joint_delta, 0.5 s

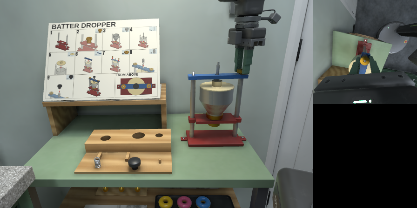R joints 57 32 89 0 59 84, 258 -429 252, 0 0 -100, -62 78 0, 27. Torso joints 516. Camera 246 261 392, 38 -85 -36, -92 -40 -4

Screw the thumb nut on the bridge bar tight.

R501499500501497728515
